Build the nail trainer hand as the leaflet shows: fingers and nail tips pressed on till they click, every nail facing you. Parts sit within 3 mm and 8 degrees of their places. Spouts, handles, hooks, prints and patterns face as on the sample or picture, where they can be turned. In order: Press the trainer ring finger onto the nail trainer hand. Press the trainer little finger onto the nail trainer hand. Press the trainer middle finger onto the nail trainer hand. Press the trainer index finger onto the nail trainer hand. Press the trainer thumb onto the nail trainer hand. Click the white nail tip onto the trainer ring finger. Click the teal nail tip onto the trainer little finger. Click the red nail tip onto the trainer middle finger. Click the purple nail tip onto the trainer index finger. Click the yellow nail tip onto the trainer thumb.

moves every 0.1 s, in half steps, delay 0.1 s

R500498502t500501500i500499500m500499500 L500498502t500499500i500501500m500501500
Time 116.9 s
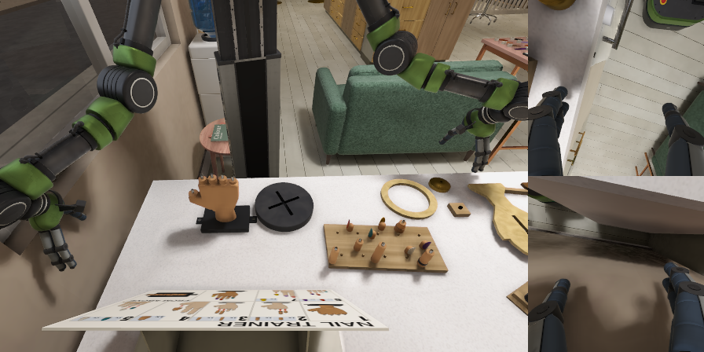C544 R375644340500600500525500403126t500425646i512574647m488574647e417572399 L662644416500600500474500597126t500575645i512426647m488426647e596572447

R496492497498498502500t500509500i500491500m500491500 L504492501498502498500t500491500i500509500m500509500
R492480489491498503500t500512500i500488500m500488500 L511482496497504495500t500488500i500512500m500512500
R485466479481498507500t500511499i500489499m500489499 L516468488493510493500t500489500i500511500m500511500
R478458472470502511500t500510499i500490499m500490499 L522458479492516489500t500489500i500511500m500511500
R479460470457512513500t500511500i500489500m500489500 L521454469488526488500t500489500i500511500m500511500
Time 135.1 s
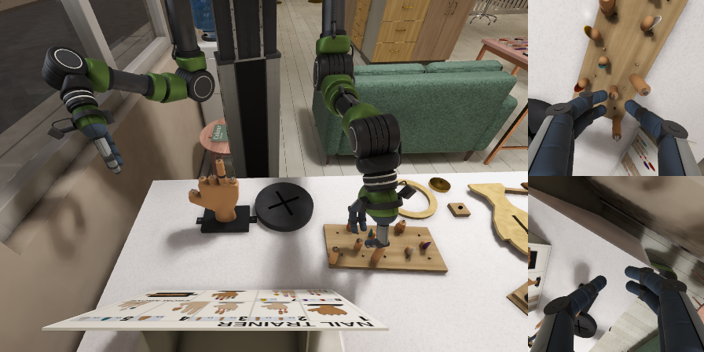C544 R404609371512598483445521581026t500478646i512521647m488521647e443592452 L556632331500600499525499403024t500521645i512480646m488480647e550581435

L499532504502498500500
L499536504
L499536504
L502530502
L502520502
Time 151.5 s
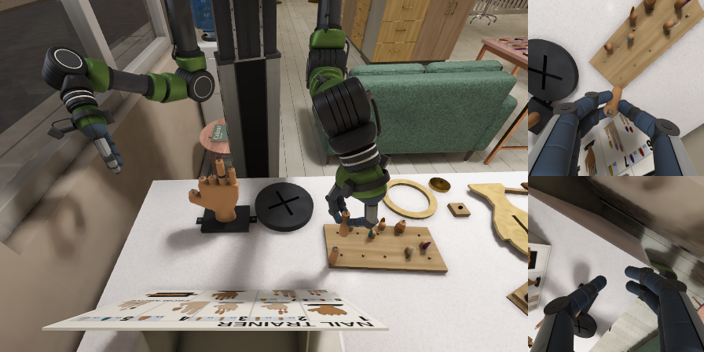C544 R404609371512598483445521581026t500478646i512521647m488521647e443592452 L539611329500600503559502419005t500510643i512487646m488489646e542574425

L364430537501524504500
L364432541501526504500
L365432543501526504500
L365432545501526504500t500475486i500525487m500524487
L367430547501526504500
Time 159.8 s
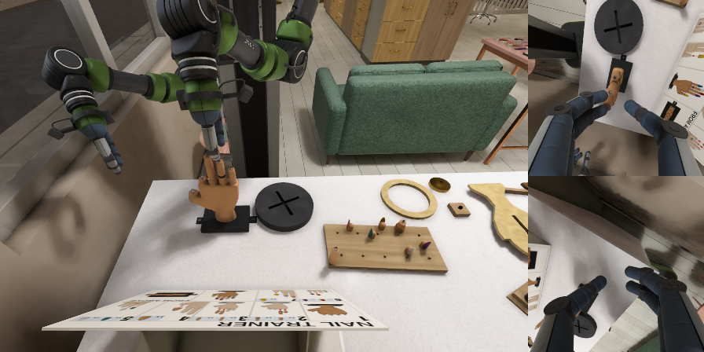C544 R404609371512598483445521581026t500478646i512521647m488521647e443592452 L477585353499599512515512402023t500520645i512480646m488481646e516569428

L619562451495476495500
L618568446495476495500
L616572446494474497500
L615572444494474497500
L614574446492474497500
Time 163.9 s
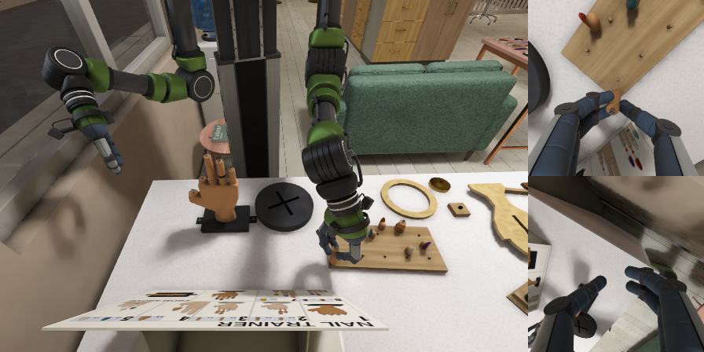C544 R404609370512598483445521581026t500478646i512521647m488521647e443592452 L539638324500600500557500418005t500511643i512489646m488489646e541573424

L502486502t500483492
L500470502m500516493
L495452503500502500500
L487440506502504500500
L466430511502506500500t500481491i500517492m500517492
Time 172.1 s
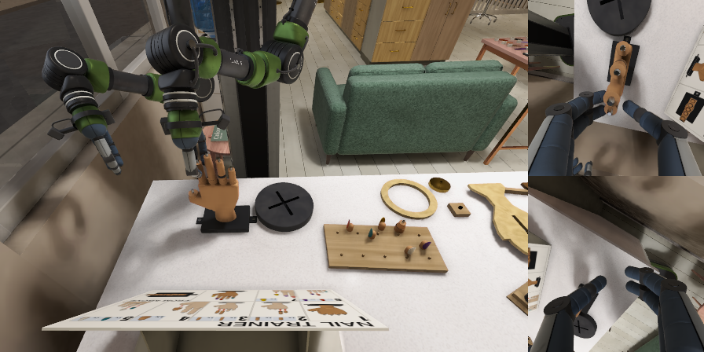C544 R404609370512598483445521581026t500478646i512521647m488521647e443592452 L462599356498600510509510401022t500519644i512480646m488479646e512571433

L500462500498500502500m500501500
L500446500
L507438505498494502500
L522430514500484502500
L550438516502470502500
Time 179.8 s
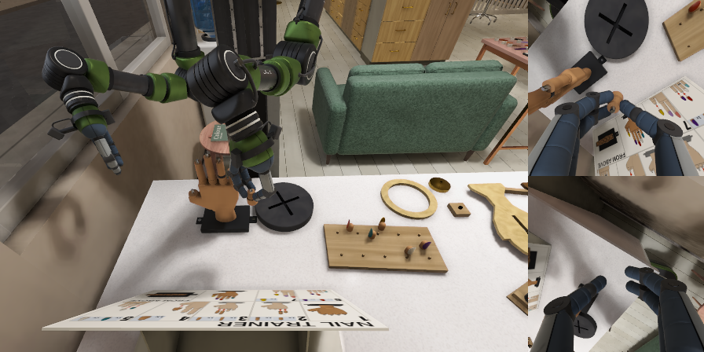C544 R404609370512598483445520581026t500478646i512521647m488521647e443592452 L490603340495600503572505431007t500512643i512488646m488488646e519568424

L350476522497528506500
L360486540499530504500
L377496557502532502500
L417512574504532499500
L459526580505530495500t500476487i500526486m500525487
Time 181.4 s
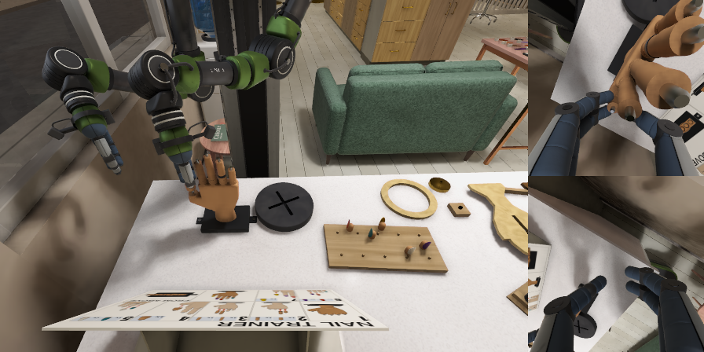C544 R404609371512598483445521581026t500478646i512521647m488521647e443592452 L454610357496600507543508410007t500513643i512488646m488488646e506567432

L501502504508500503500
L501506504510500504500
L503510505t500476488m500525486
L504512503
L504514503
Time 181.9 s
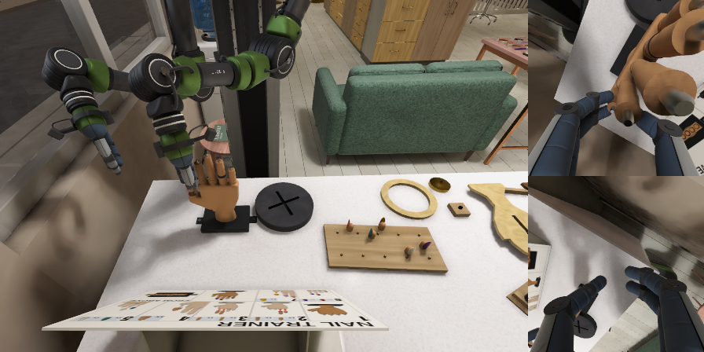C544 R404609370512598483445521581026t500478646i512521647m488521647e443592452 L454611357495599511543512410007t500513643i512488646m488488646e506566431

L502514502
L502514502
L502512502
L502512502
L502512502
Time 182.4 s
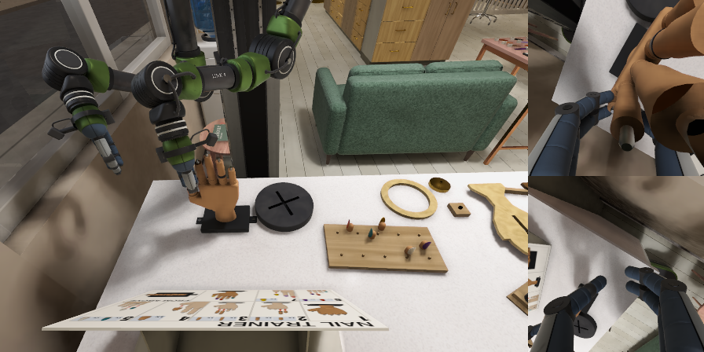C544 R404609371512598483445521581026t500478646i512521647m488521647e443592452 L454614357495599511543512410007t500513643i512489646m488488646e506566431

L502516502
L502520502
L502524502
L502530502t500473485i500524488m500523489
L502534502
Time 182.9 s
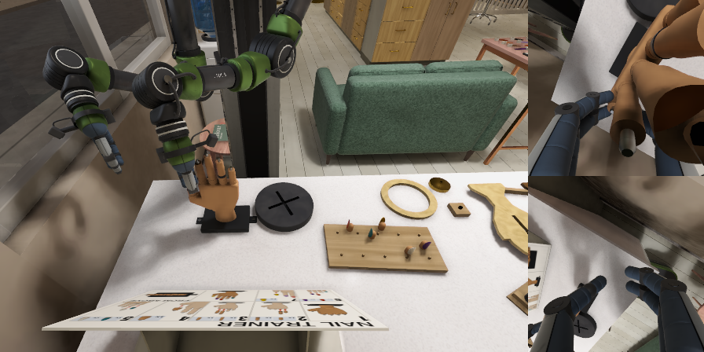C544 R404609371512598483445521581026t500478646i512521647m488521647e443592452 L454615357495599511543512410007t500513643i512488646m488488646e506566431

L503538505
L503540505
L501544504
L498500498500500500500
hold
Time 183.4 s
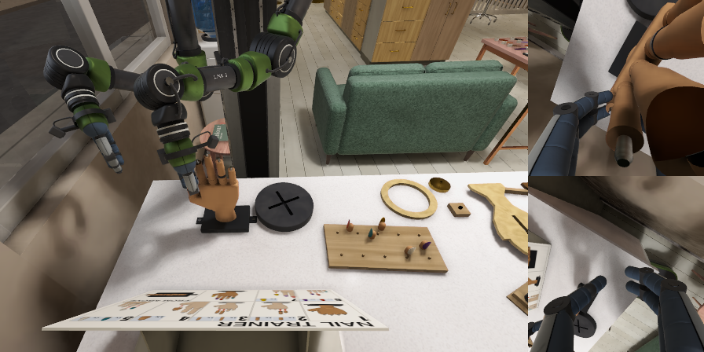C544 R404609371512598483445521581026t500478646i512521647m488521647e443592452 L454615357494599511542512410007t500511642i512487646m488487646e506566431

hold
L498502500
hold
hold
L498498500
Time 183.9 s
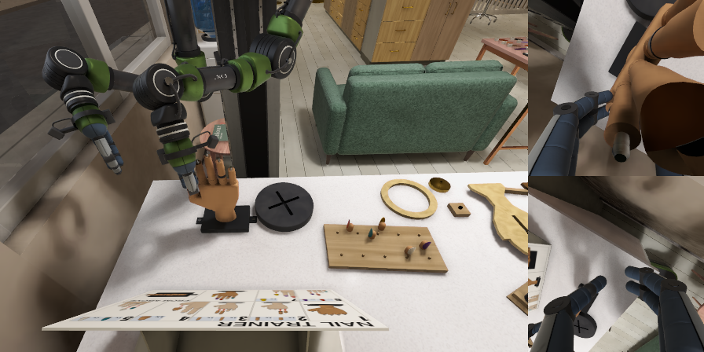C544 R404609371512598483445521581026t500478646i512521647m488521647e443592452 L454615356494599511542513410007t500511642i512487646m488486646e506566431

L498494500
hold
L498494500
hold
hold
L502498502500500500500
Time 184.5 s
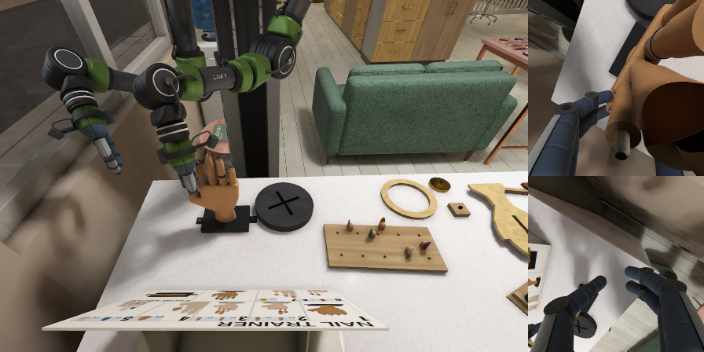C544 R404609371512598483445521581026t500478646i512521647m488521647e443592452 L454615356494599511543513410007t500511642i512487647m488486646e506566431

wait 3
Lt500485493i500516493m500515494
Lt500497499i500503499m500503499
Lt500501500i500499500m500499500
Lt500502500i500497500m500498500
Lt500503500i500497500m500497500
Li500497500m500497500
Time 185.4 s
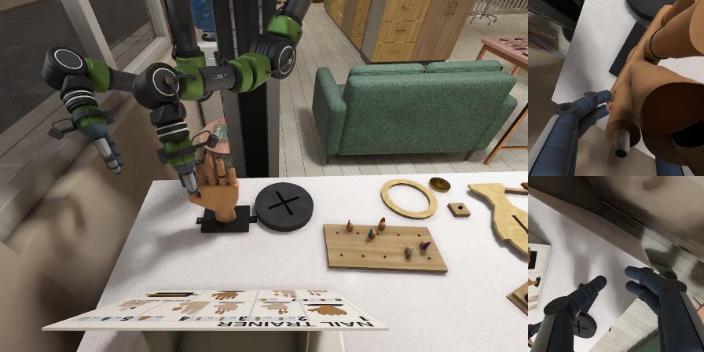C544 R404609371512598483445521581026t500478646i512521647m488521647e443592452 L454615356494599512543513410012t500513643i512485647m488484647e506566431

hold
Lt500499500i500497500m500498500
L499494504
L500480502
L498464500498500500500t500503501i500498500m500499500
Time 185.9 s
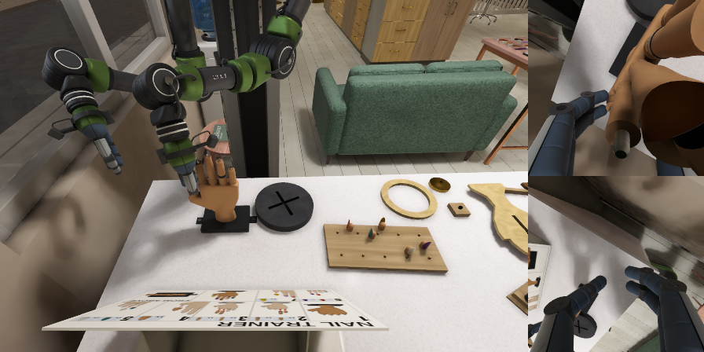C544 R404609370512598483445521581026t500478646i512521647m488521647e443592452 L454615356494599512543513410016t500514643i512481647m488481647e506566431

L500448498
L500446490498496502500t500504502i500499500
L499450467497488504500t500504502
L509464443497478506500t500503501
L535484423495472505500
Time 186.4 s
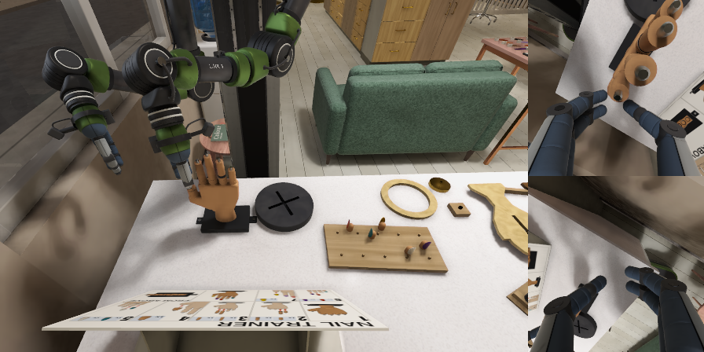C544 R404609371512598483445521581026t500478646i512521647m488521647e443592452 L454605353493599510546512412022t500519645i512480647m488480647e505564429

L568502418495468503500t500501500
L603516426498468500500t500501500
L627520440500470498500
L641526454501472496500
L647528465501474494500
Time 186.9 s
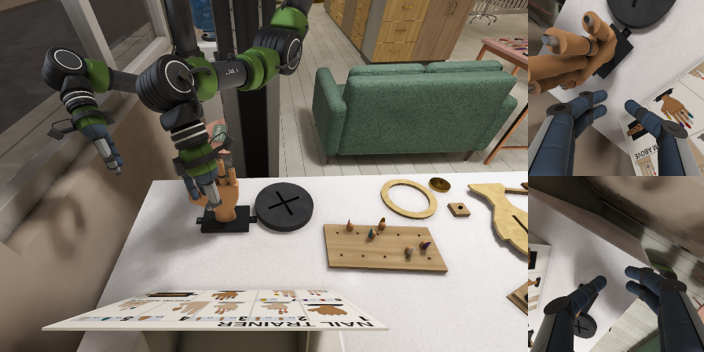C544 R404609370512598483445521581026t500478646i512521647m488521647e443592452 L470607337490599507564512424024t500521645i512480647m488480647e510559420

L649528471501476492500
L648530475501476492500
L649530480501478492500
L649530484501476494500
L650528486501478494500
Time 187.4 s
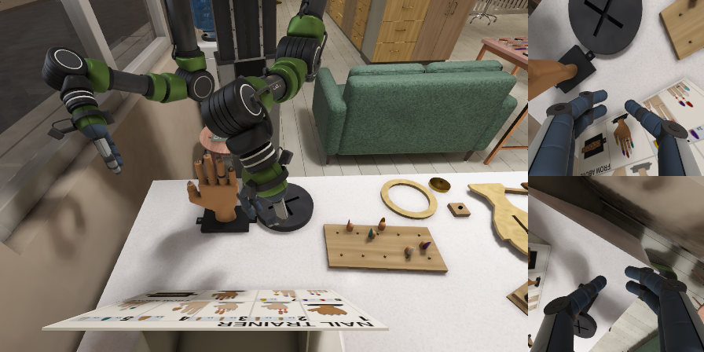C544 R404609370512598483445521581026t500478646i512521647m488521647e443592452 L501613331494600507576509436024t500521645i512480647m488480647e523564418

L652528488501478494500
L651528492499478494500
L651526494499478494500
L651528496497478493500
L652528498497478493500
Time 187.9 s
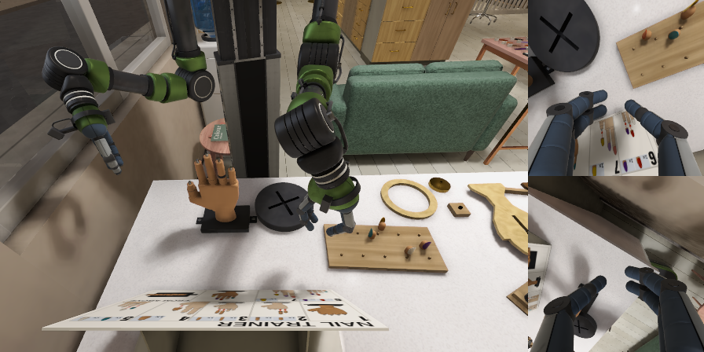C544 R404609370512598483445521581026t500478646i512521647m488521647e443592452 L532619328496600506586506449024t500521645i512480647m488480647e535568419

L652528498497478495500
L652528502497478495500
L647528504495478495500
L641528507495480495500
L629528507494482497500
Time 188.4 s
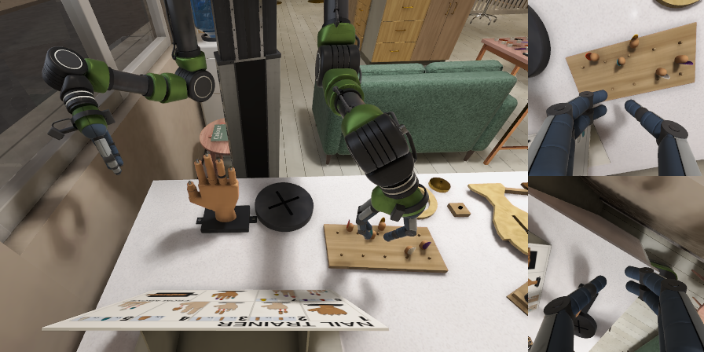C544 R404609370512598483445521581026t500478646i512521647m488521647e443592452 L564625327499600503593502464024t500521645i512480647m488480647e547570419

L612528506494484497500
L590530507494486497500
L568530505496490497500
L542530505
L520526503
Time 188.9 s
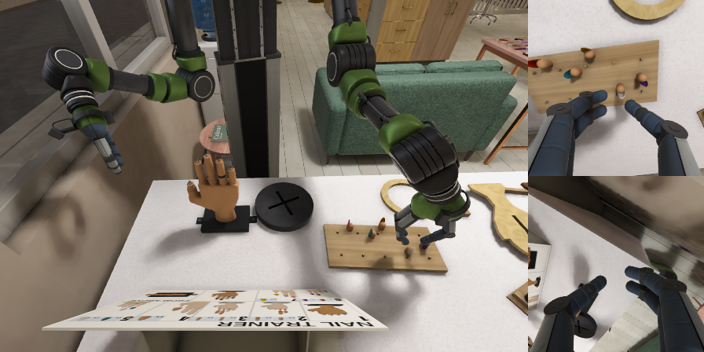C544 R404609371512598483445521581026t500478646i512521647m488521647e443592452 L584632328500600500596500473024t500521645i512480647m488480647e556569419

hold
L502506502
L502500502498500500500
hold
hold
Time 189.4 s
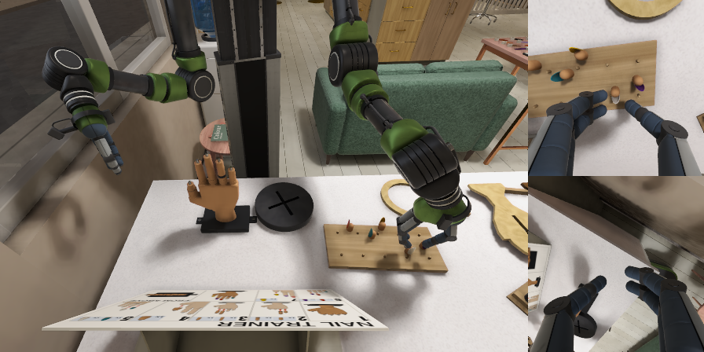C544 R404609370512598483445521581026t500478646i512521647m488521647e443592452 L586635328500600500596500474024t500521645i512480647m488480647e557569418

L501510504
L501522506
L501532506
L501536504
L502534502
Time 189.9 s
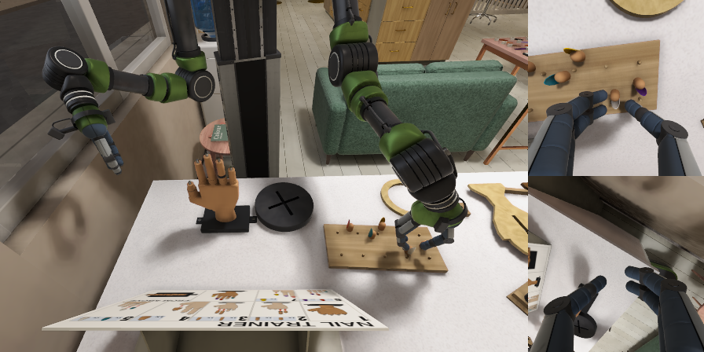C544 R404609370512598483445521581026t500478646i512521647m488521647e443592452 L586639329500600500596500474024t500521645i512480647m488480647e557569419

L501530504502500500500
L500520502
hold
L500502502
hold
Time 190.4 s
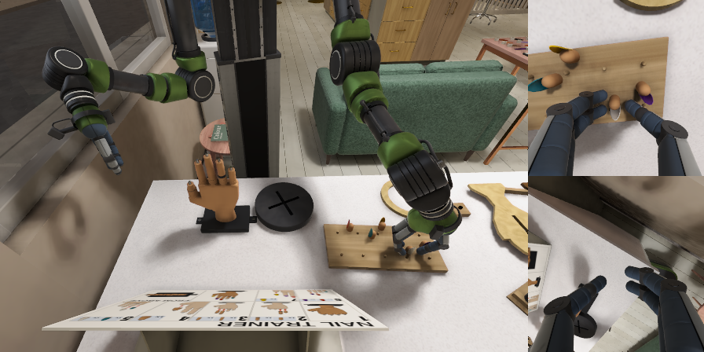C544 R404609370512598483445521581026t500478646i512521647m488521647e443592452 L586644329500600501596500474024t500521645i512480647m488480647e557567417

hold
Lt500495500i500506500m500505500
hold
Lt500495500i500506500m500505500
Lt500495500i500506500m500506500
Lt500495500i500506500m500505500
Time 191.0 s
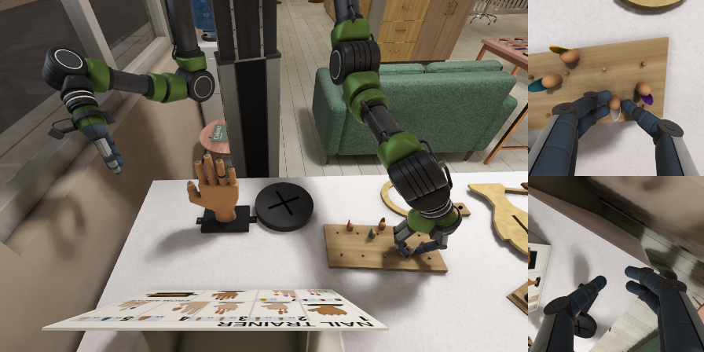C544 R404609370512598483445521581026t500478646i512521647m488521647e443592452 L586644329500600500596500474013t500516645i512486647m488485647e557567417

Lt500495500i500506500m500506500
Lt500498499i500502499m500502499
Lt500495498i500504498m500504498
Lt500492496i500507497m500506497
Lt500491496i500507497m500507497
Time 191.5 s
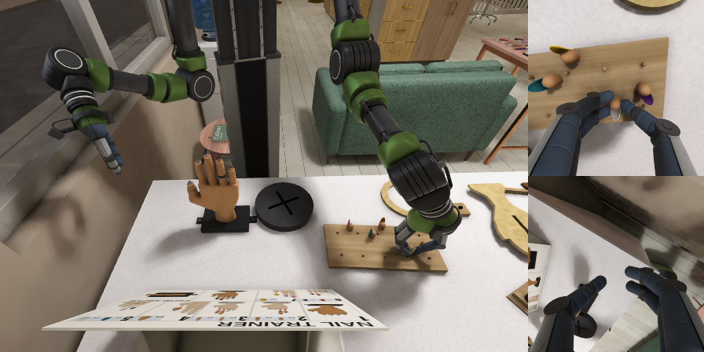C544 R404609371512598483445521581026t500478646i512521647m488521647e443592452 L586644329500600500596500474008t500513646i512489647m488488647e557567417

L502492502i500508496m500507497
L502480502i500508497
L499462504
L499448504500502500500
L497442506500512502500
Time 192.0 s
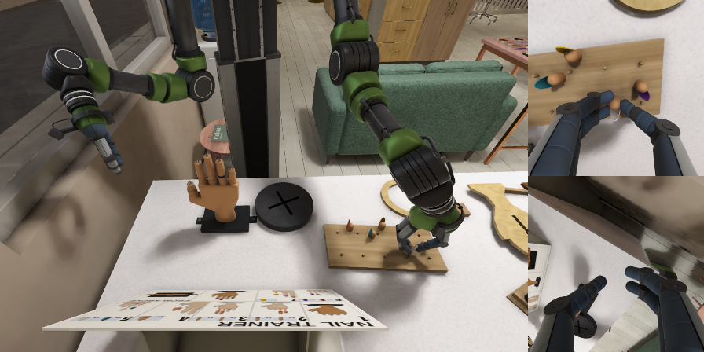C544 R404609370512598483445521581026t500478646i512521647m488521647e443592452 L586640329500600500596500474006t500512645i512489647m488489646e557568417

L495448505500530502500
L490462509501548504500
L486478512502564502500
L484488514502572502500
L481496515500578502500
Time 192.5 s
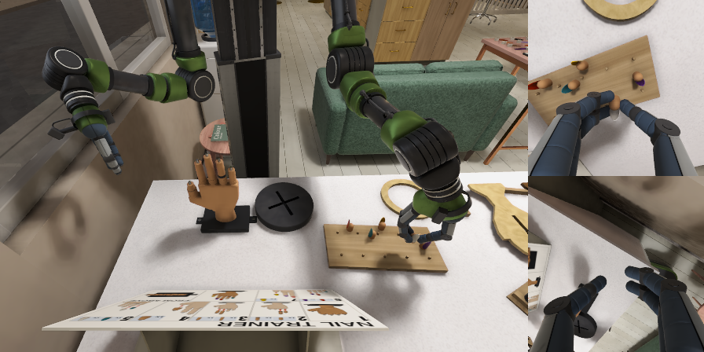C544 R404609371512598483445521581026t500478646i512521647m488521647e443592452 L584632330499600501585502448006t500512645i512489647m488489646e557573423

L481504517498574502500
L483512517496568499500
L486522514496556497500
L490534513496544497500
L492542509498530500500
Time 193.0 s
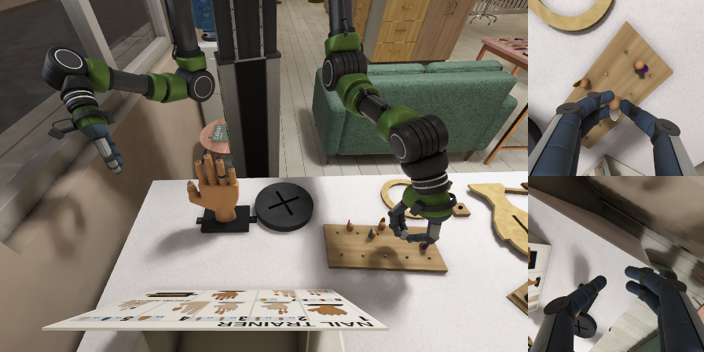C544 R404609371512598483445521581026t500478646i512521647m488521647e443592452 L580634333500600501551501414006t500512645i512489647m488489646e557579432

L497544506
L499540504
L499534504
L499524504
hold
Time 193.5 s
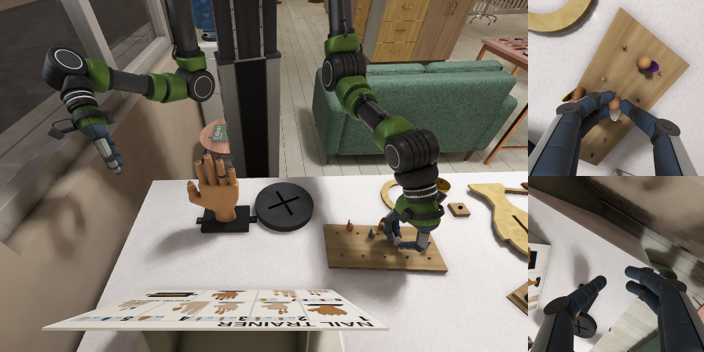C544 R404609370512598483445521581026t500478646i512521647m488521647e443592452 L580643333500600500542501409006t500512645i512489647m488489646e557580434

hold
hold
hold
Lt500503499i500497500m500497501
Lm500496500
Lt500503499
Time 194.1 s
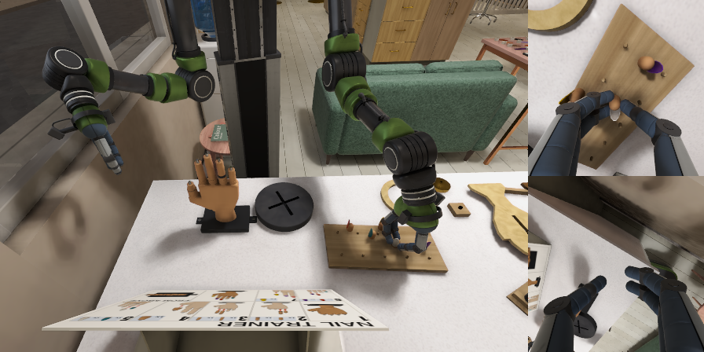C544 R404609370512598483445521581026t500478646i512521647m488521647e443592452 L580644333500600500542500409009t500514644i512488647m488487647e557580434

Lt500504499i500497499
Lt500506501
Li500497499m500501500
Li500497499m500503500
Li500496500
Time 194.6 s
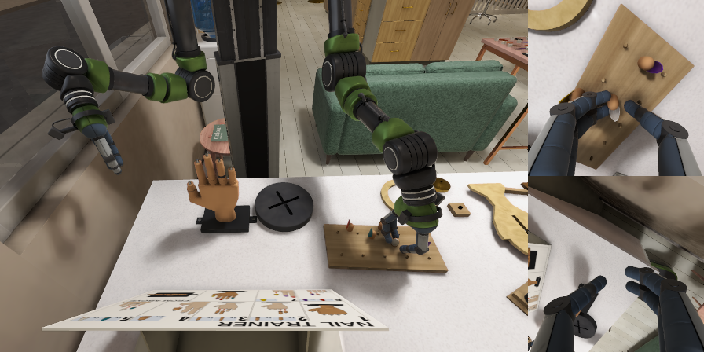C544 R404609371512598483445521581026t500478646i512521647m488521647e443592452 L580644333500600500542500409018t500520645i512484646m488486646e557580434

Li500495501
Li500494501
Li500494501m500499500
Lt500501500m500499500
hold
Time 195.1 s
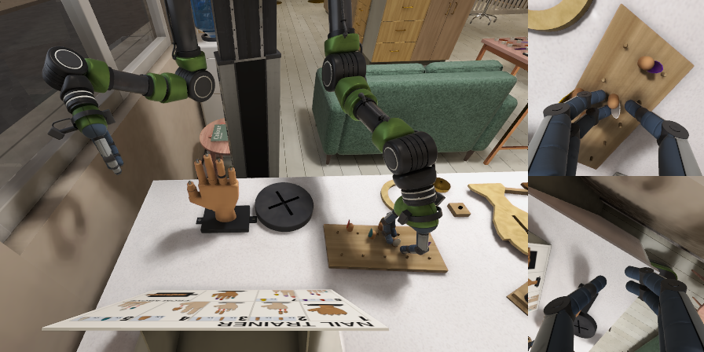C544 R404609370512598483445521581026t500478646i512521647m488521647e443592452 L580644333500600500542500409022t500521645i512477647m488487646e557580434

Lt500501501
Lt500504501m500488500
hold
Lt500503500
hold
hold
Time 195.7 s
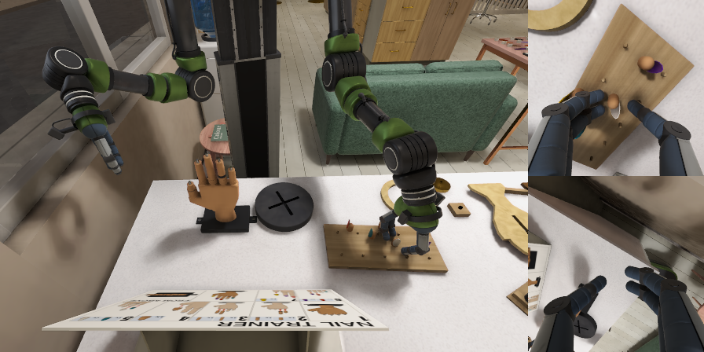C544 R404609370512598483445521581026t500478646i512521647m488521647e443592452 L580644333500600500542500409032t500525646i512476647m488477647e557580434

hold
L502492502
L502480502
L502464502
L500450502
L500444500500492502500
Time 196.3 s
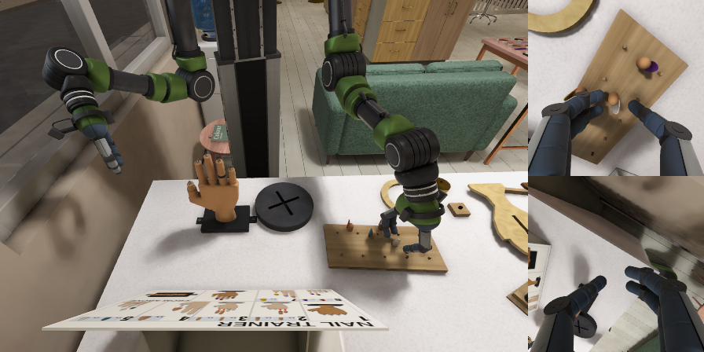C544 R404609370512598483445521581026t500478646i512521647m488521647e443592452 L580640333500600500542500409033t500526646i512476647m488475647e557580434

L502446500501478504500
L504454501505460509500
L504466503506444511500
L504476503506434513500
L504482503506424513500
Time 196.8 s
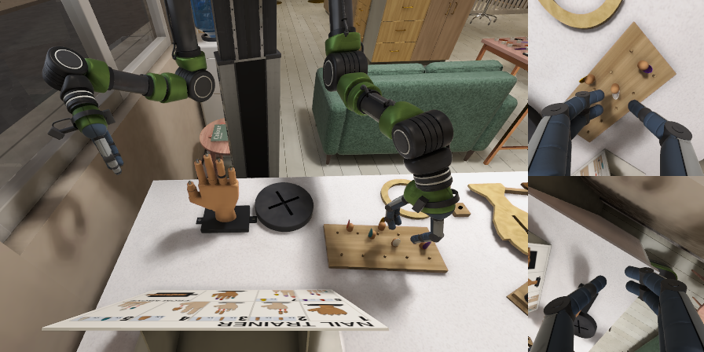C544 R404609371512598483445521581026t500478646i512521647m488521647e443592452 L580631333494600502562505422033t500526646i512476647m488475647e557578432

L504488503506420513500
L504490503506416511500
L504494503507416509500
L502494502505416507500
L502496502505416507500
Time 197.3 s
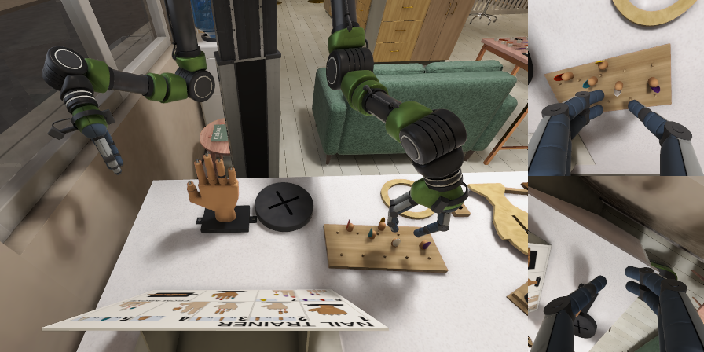C544 R404609370512598483445521581026t500478646i512521647m488521647e443592452 L580629333485599500594514469033t500526646i512476647m488475647e558574425

L501498504503416505500
L501498504504414503500
L499500506506414501500
L499500504506416501500
L499502506506418501500
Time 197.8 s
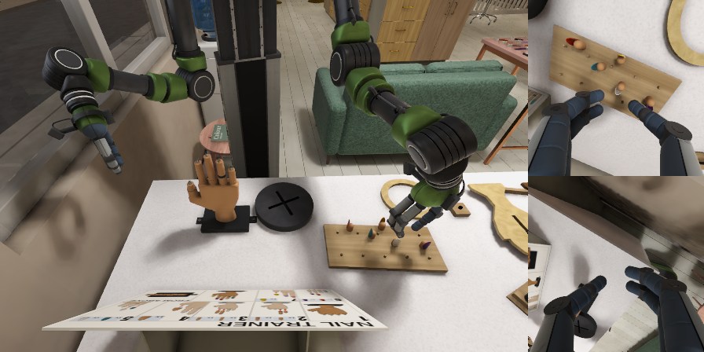C544 R404609371512598483445521581026t500478646i512521647m488521647e443592452 L580629334485599493594517529033t500526646i512476647m488475647e558569419

L499504506504424499500
L501506506504430499500
L499512506504440499500
L501516506504448499500
L499524508502462498500
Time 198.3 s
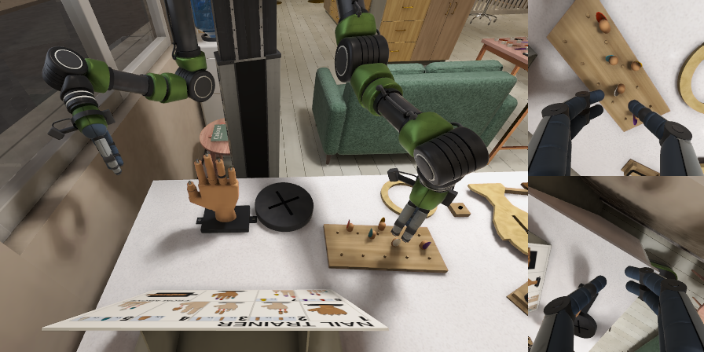C544 R404609370512598483445521581026t500478646i512521647m488521647e443592452 L580631334490599489568515572033t500526646i512476647m488475647e560563413

L501526506502476498500
L499524506
hold
hold
L500500502
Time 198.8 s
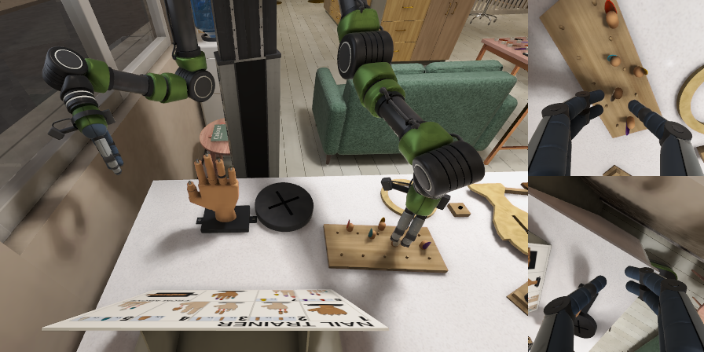C544 R404609370512598483445521581026t500478646i512521647m488521647e443592452 L580635335492599490557513581033t500526646i512476647m488475647e560560410

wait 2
L502508502498502500500t500495500i500505500m500504500
L502520502498504500500t500497499i500502499m500502499
L501530504t500494498i500505499m500505499
L499534504498504502500t500499500i500501500m500501500
L499532504t500497500i500503500m500502500
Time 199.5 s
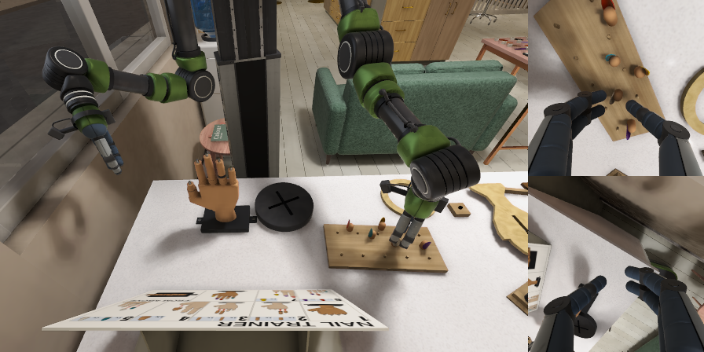C544 R404609371512598483445521581026t500478646i512521647m488521647e443592452 L580638335492599489558514580026t500522645i512479646m488478646e560560410

L499528504t500500501i500500501m500501501
L501518504t500499500i500502500m500501500
Lt500501500i500499500m500501500
Lt500501500i500499500
Li500499500
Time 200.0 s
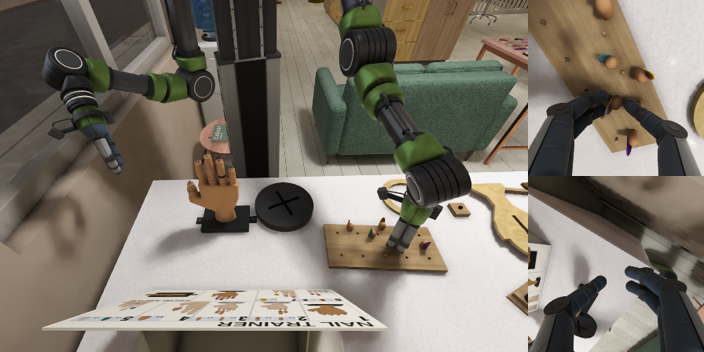C544 R404609370512598483445521581026t500478646i512521647m488521647e443592452 L580644335491599488559515579023t500520645i512481647m488480646e561558408

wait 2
Lt500496500i500505500m500504500
hold
Lt500496500i500505500m500504500
Lt500496500i500505500m500504500
Lt500496500i500505500m500504500
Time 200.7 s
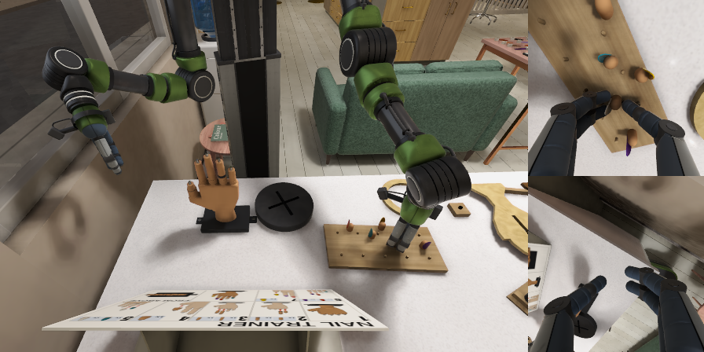C544 R404609370512598483445521581026t500478646i512521647m488521647e443592452 L580644335491599488559515579015t500517645i512485647m488484646e561558408

Lt500496500i500505500m500504500
Lt500501500i500501500m500504500
Lm500504500
Lt500499500i500502499m500500499
Lt500486495i500511496m500507497
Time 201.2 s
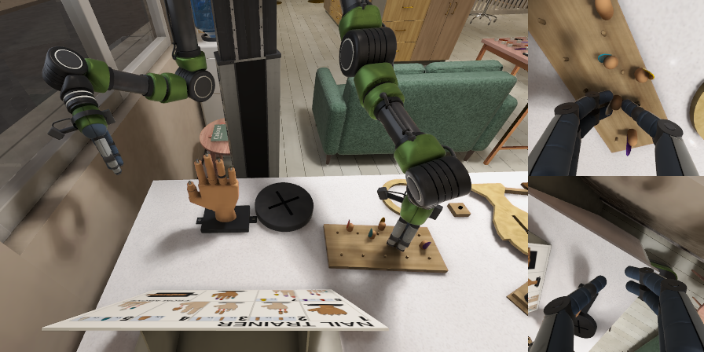C544 R404609371512598483445521581026t500478646i512521647m488521647e443592452 L580644335491599488559515579011t500516645i512487647m488489647e561558408

Lt500477489i500518492m500514493
Lt500478489i500518492m500516493
L500490502i500518492m500517493
L500478502t500480490m500518492
L498462502500502500500i500518492
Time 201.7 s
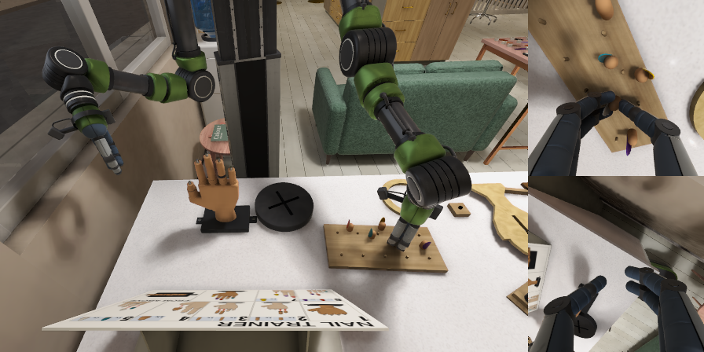C544 R404609370512598483445521581026t500478646i512521647m488521647e443592452 L580643335491599488559515580004t500511644i512490646m488489646e561558409

L491448503500506500500t500479489i500518491
L475440504502518502500m500519491
L455438503503536505500t500478488i500519491
L432440505503554507500
L412440506505568507500t500477487i500520490m500520490
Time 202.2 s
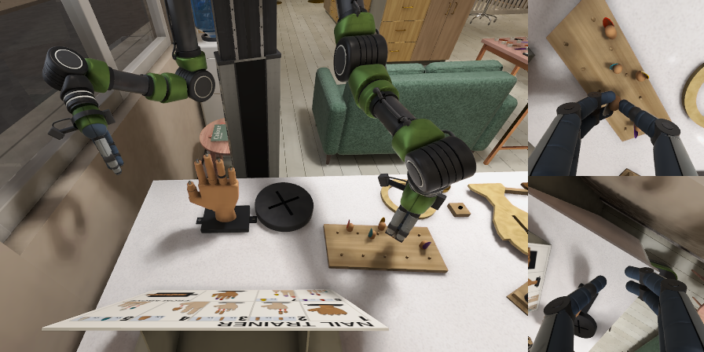C544 R404609371512598483445520581026t500478646i512521647m488521647e443592452 L575633335489599491568515572004t500511644i512491646m488489646e559563412

L395440511505576509500
L384438514503582509500t500475486i500522489m500522489
L380436517503584509500t500474485i500523488m500523488
L377436519501586508500
L377436521501586508500t500473484m500522489
